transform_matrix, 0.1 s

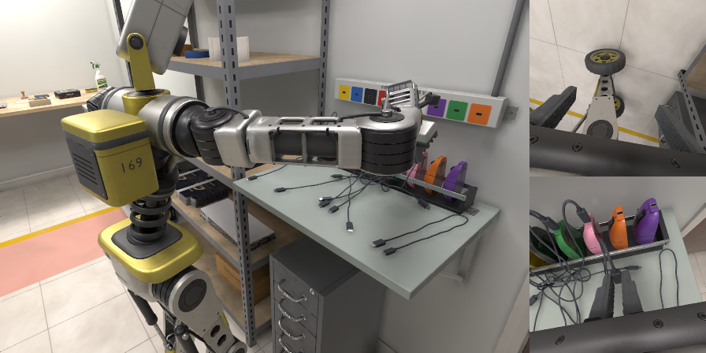R 523 -462 1080, 53 -12 -84, -20 -98 2, 12. L 145 336 523, -23 -31 -92, 96 -24 -16, 110. Base. Camera -333 -665 1408, 68 59 -43, 64 -77 -3
right matrix: 0.826 -0.201 0.526 0.523 -0.161 -0.980 -0.121 -0.462 0.540 0.015 -0.842 1.080; gripper: 0.012
left matrix: 0.172 0.958 -0.228 0.145 0.920 -0.239 -0.312 0.336 -0.353 -0.156 -0.922 0.523; gripper: 0.110
base: 0.000 0.000 0.000

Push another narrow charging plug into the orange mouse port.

right matrix: 0.648 -0.203 0.734 0.575 -0.131 -0.979 -0.155 -0.489 0.750 0.004 -0.661 1.096; gripper: 0.000
